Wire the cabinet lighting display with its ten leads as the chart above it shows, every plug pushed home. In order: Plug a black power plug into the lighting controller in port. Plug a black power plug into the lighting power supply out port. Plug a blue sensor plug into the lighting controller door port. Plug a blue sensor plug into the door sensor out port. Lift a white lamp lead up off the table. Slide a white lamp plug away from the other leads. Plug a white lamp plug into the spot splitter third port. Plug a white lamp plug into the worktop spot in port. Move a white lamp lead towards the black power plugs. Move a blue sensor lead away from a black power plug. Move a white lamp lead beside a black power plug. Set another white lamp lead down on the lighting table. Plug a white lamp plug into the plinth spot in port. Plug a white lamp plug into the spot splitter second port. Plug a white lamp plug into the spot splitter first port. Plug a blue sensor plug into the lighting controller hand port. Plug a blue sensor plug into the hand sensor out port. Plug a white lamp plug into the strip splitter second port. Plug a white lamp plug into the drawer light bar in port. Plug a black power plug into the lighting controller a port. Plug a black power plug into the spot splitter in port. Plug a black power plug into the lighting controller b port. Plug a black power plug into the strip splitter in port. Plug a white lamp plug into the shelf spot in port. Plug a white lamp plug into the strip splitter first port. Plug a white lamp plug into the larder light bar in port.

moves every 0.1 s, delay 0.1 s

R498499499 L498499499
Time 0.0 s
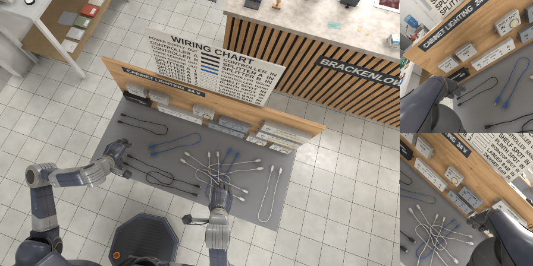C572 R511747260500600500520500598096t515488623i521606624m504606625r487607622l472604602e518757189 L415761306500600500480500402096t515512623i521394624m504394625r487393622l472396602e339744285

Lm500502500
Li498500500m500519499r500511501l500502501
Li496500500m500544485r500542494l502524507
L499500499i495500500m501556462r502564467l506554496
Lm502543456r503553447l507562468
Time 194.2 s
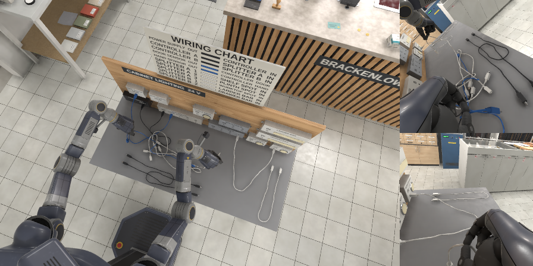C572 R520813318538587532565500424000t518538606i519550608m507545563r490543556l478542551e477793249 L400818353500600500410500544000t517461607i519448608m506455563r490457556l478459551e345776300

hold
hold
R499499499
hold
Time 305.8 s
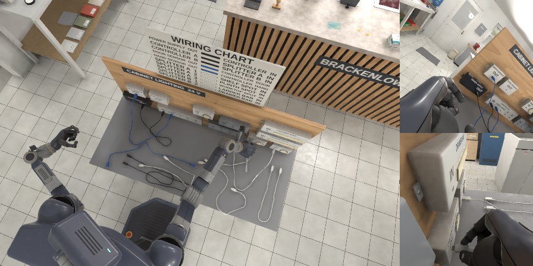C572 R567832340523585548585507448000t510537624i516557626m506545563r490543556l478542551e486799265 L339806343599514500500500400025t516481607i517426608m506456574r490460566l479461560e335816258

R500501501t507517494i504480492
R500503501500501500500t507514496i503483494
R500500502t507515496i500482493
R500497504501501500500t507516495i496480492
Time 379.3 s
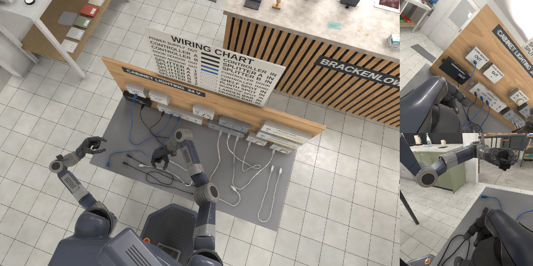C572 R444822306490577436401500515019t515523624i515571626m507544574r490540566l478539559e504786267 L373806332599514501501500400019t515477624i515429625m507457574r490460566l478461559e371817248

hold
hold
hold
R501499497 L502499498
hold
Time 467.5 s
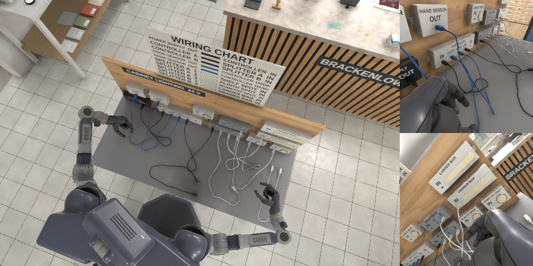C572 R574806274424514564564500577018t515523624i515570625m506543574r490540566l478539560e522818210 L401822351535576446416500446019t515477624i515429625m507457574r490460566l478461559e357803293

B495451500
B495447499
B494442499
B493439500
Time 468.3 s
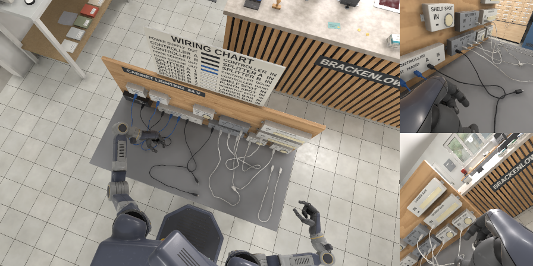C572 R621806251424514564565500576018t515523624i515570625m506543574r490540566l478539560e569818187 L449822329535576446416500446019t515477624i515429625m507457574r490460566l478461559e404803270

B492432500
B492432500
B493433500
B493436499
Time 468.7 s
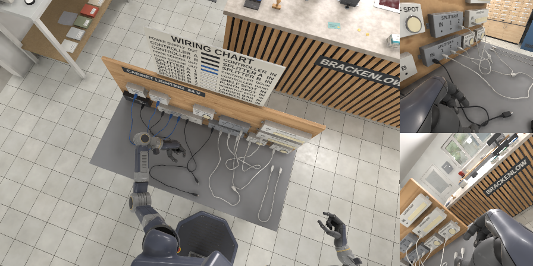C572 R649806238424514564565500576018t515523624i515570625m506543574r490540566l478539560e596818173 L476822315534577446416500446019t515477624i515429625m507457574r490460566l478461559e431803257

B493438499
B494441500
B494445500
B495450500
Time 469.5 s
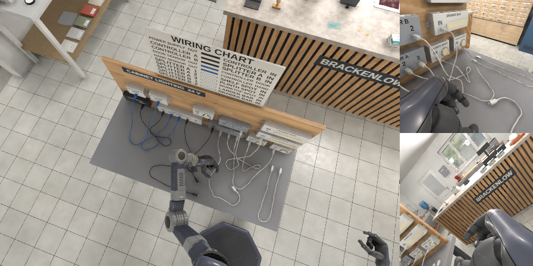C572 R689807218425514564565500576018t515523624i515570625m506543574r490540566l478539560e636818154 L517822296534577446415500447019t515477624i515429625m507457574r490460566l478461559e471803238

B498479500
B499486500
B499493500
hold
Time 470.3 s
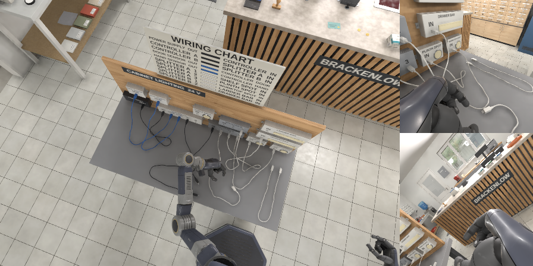C572 R694806215425514564565500576018t515523624i515570625m506543574r490540566l478539560e642818151 L522822293534576446415500447019t515477624i515429625m507457574r490460566l478461559e477803235

L489503499
L475508500
L464512500
L457515500
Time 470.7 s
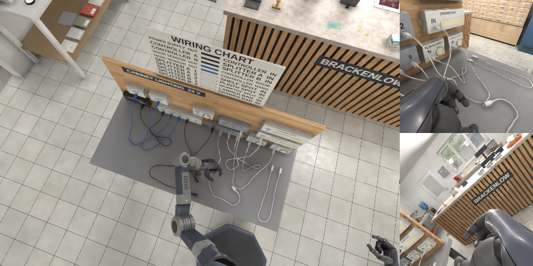C572 R695807215425514564565500576018t515523624i515570625m506543574r490540566l478539560e642818151 L513825293534576446415500447019t515477624i515429625m507457574r490460566l478461559e475802234

L454516500
L454517501
L459520500
L467523500
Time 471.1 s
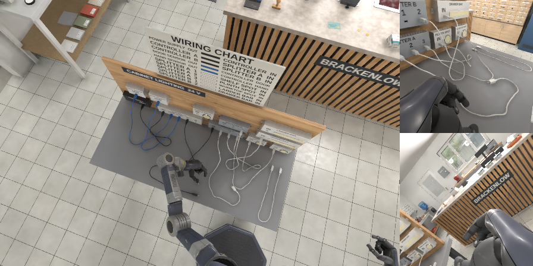C572 R694806215425514564565500576018t515523624i515570625m506543574r490540566l478539560e642818151 L494834294535576445416500446019t515477624i515429625m507457574r490460566l478461559e471796236

L480523500
L493520499
L499512499
hold
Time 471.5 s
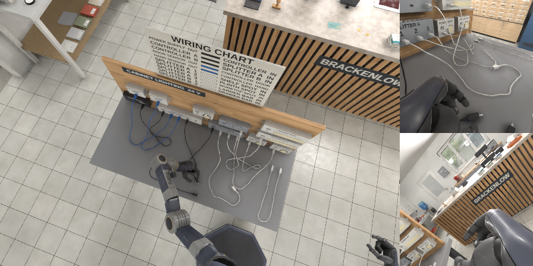C572 R694806215425514564565500576018t515523624i515570625m506543574r490540566l478539560e642818151 L488842294535576445415500447019t515477624i515429625m507457574r490460566l478461559e471794239

hold
hold
L505503498500501500500
L510507497500503500500t501498500i500503500
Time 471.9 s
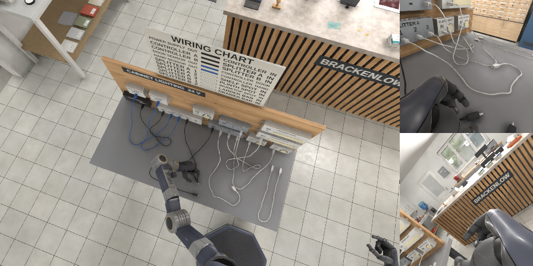C572 R694806215425514564565500576018t515523624i515570625m506543574r490540566l478539560e642818151 L489843294534576445415500447019t515477624i515429625m507457574r490460566l478461559e471795239

L508509498500503500500t501495499i501506499
L502510499500502500500t500498500i500503500
L500509499t500498500i500503499
L500507499t501491498i501510497m500500498r500500498l501500499
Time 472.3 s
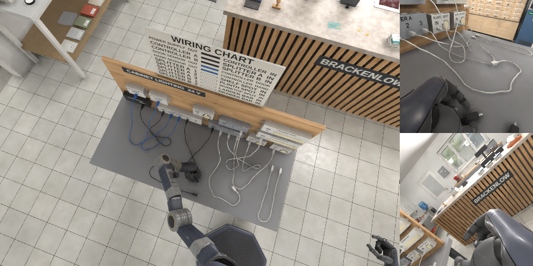C572 R694806215425514564565500576018t515523624i515570625m506543574r490540566l478539560e642818151 L491847293532576444413500450014t515474624i516433625m507457574r490460566l478461559e473794241

L499504499t500499500i500501500m499500500r500501500l501500501
Lt501492498i501508498m500500499r500500499l500500499
L500500499t499504502i499495502m500500502r500500501l500500501
Lt500497500i500502500m500499500r500499500l500500499
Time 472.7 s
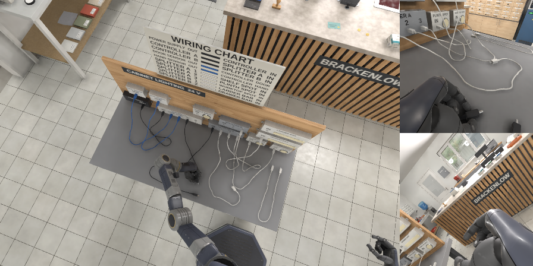C572 R694806215425514564565500576018t515523624i515570625m506543574r490540566l478539560e642818151 L491848293532576444413500450005t516468623i516439624m506457573r490460565l479461559e473794241

Lt500491498i501508498m500500497r500499498l500500498
Lt501481494i503519493r500500497
Lt501480493i503519493m500500497r500500497l501500497
Lt500488497i501511497m500500497r500500497l501499498
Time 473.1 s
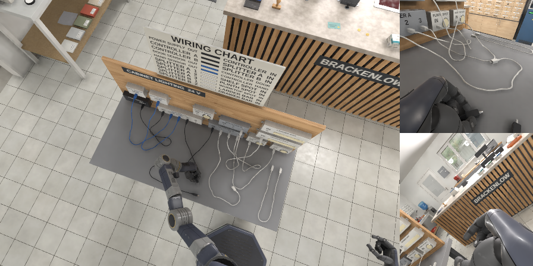C572 R694806215425514564565500576018t515523624i515570625m506543574r490540566l478539560e642818151 L491848293532576444413500450000t516464623i517442624m507456570r490460563l479460557e473794241

Lt500495499i500505499m500500497r500500497l501499498
Lt500494498i500506498m500500497r500500497l500500498
Lt500490497i501510497m500500497r500500497l500500498
Lt501488496i502512496m500500497l500500498
L500498499t500490497i501510497m500500497r500499497l500499498
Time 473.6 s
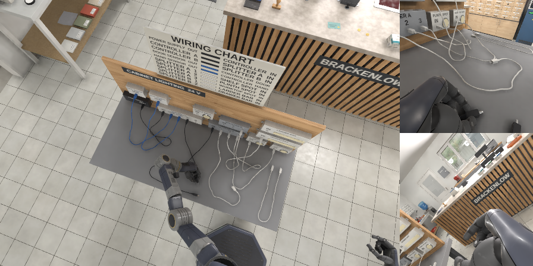C572 R694806215425514564565500576018t515523624i515570625m506543574r490540566l478539560e642818151 L491848293532576444413500450001t516465623i516441624m507456566r490460559l479460553e473794241

L500491499501499500500t501485495i503515494l500499498e494501493
L500483498501496500500t501489497i502511496m500499498
L499479498500490500500r499499499l500499499
L498478498500484500500
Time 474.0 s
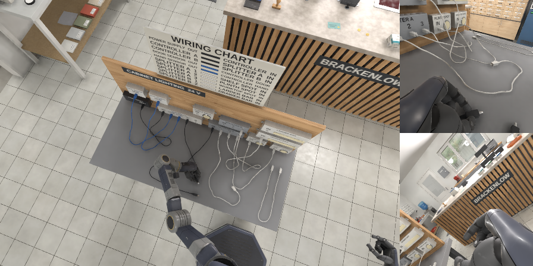C572 R694806215425514564565500576018t515523624i515570625m506543574r490540566l478539560e642818151 L491843293534577446416500446001t516464623i516442624m507456564r490459557l478459551e470797236

L498479501500481500500r499498499
L498481505500481499500
L497487511500481499500
L497492516500481500500
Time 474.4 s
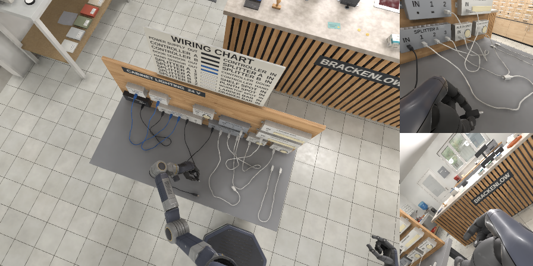C572 R694806215425514564565500576018t515523624i515570625m506543574r490540566l478539560e642818151 L491835296548577458434500425001t515465623i516442624m507455563r490457556l478458551e470803226

L496494518500481500500
L497495518500481500500
L497496518500481500500
L497497518500482500500
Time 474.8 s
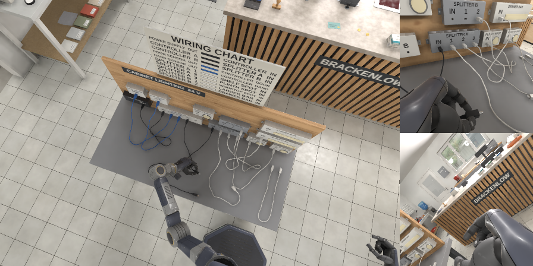C572 R694806215425514564565500576018t515523624i515570625m506543574r490540566l478539560e642818151 L490833305558577473459500409001t515465623i516442624m507455563r489457556l478458551e472806223

L496497519501481500500e504505494
L497497519501481500500e504506493
L497498518500481500500t502487496i502513496
L498498518500481500500t502488496i502511496
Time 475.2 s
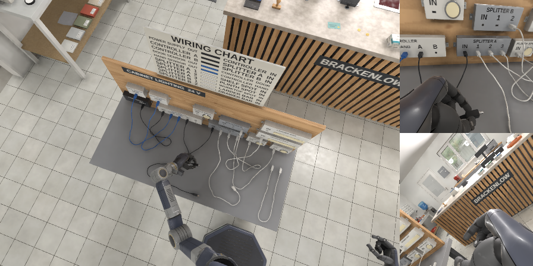C572 R694807215425514564565500576018t515523624i515570625m506543574r490540566l478539560e642818151 L489832314564577491486500401001t516465623i516442624m507455563r489457556l478458551e474809221

L498497518501481500500
L498497519501481500500i501511496
L498498519500481500500t501487495i501513495
L498499518500481500500t501489496i501511496
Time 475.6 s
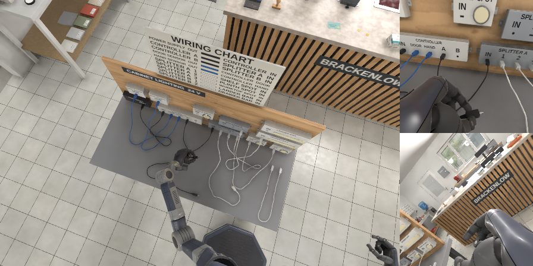C572 R694806215425514564565500576018t515523624i515570625m506543574r490540566l478539560e642818151 L488831324564577510515500401001t516464623i516441625m507455563r489457556l478458551e478811220

L498499518501481500500
L499498519501481500500t502485495i503514495
L499498519500481500500t501488496i502511496
L499498519500481500500t501485495i502514495
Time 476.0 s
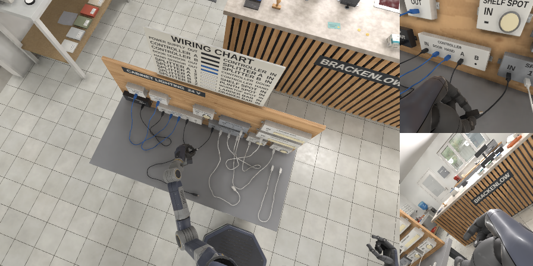C572 R694806215425514564565500576018t515523624i515570625m506543574r490540566l478539560e642818151 L487830333558576527543500409001t516464623i517442625m507455563r489457556l478458551e482813221

L499498519500481500500t500488496i501512496
L500498519500481500500t501485495i502515494
L499498519501481500500t502482493i504519492e506497512
L499498519501481500500t502479492i504522491
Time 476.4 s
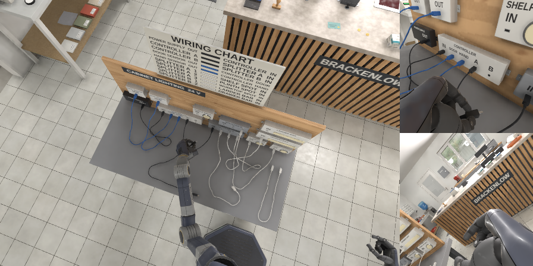C572 R694806215425514564565500576018t515523624i515570625m506543574r490540566l478539560e642818151 L486830342548576543566500425001t515464623i516441625m507455563r489457556l478458551e485813225

L500499519500481500500t502482493i503518492
L501500520500481500500t502485495i500515494m500500499
L501499520500481500500t502486496i500514495
L502499520500481500500t503483494i502517493
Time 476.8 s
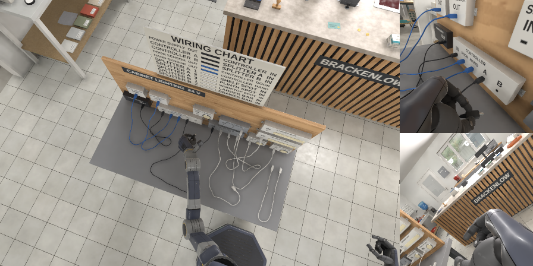C572 R694806215425514564565500576018t515523624i515570625m506543574r490540566l478539560e642818151 L486830352534576555585500447001t515464623i517442625m507455563r489457556l478458551e490810234

L503499520500484500500t503479492i503520492
L504500520500488500500t503476490i504524490
L504500517500493500500t503477491i504522491
L504500512t503480493i504519492
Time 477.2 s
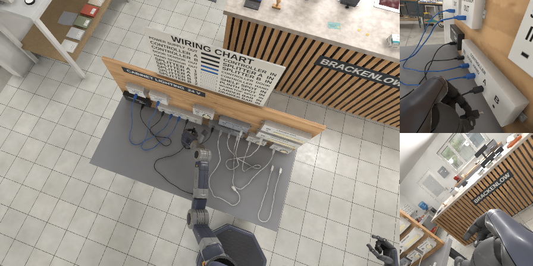C572 R694807215425514564565500576018t515523624i515570625m506543574r490540566l478539560e642818151 L487830361522576560594500466000t515464624i517442625m507455562r489457556l478458551e495804244

L502500506t502486496i501513495
Li500514495
hold
Lt503485495
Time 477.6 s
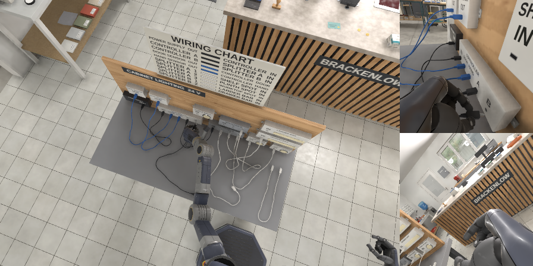C572 R694806215425514564565500576018t515523624i515570625m506543574r490540566l478539560e642818151 L488830364522577561594500467001t514464624i517442625m507455562r489457556l478458551e495803246

L500499499
hold
L499499500500497498500
L499499501500494495500
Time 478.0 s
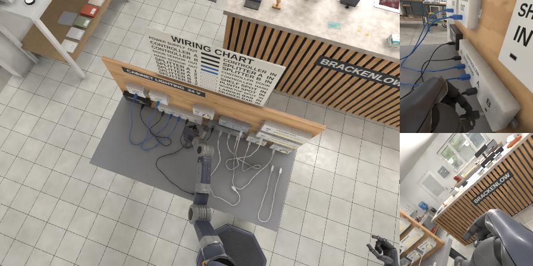C572 R694807215425514564565500576018t515523624i515570625m506543574r490540566l478539560e642818151 L488830364522576561594499467001t514464624i517442626m507455562r489457556l478458551e495802246

L499500501499492494500
L499500501499493494500
L499499502499496497500
L500499502
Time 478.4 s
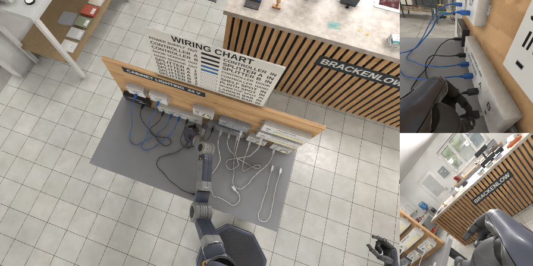C572 R694807215425514564565500576018t515523624i515570625m506543574r490540566l478539560e642818151 L488830365522575562597491477001t514464624i517442626m507455562r489457556l478458551e497800249

L501499502
hold
L500499501
L501500502
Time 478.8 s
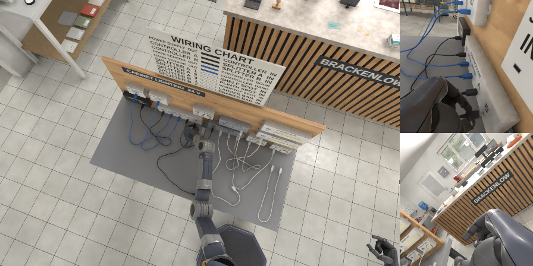C572 R694806215425514564565500576018t515523624i515570625m506543574r490540566l478539560e642818151 L488830366521576562597491477001t514464624i517442626m507455562r489457556l478458551e498799250

L502499502500499500500
L502499503t503482494i502518493m500500501
L503500504501498500500t504479492i503521491
L504500504t505476490i504524489
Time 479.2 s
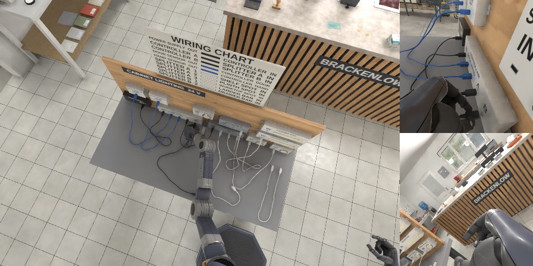C572 R694806215425514564565500576018t515523624i515570625m506543574r490540566l478539560e642818151 L489830367520576562597491479000t513464624i516442626m507455562r489457556l478458551e498798252

Lt506473489i504527487
Lt506471487i503530485
Lt507470486i506531484
Lt507469486
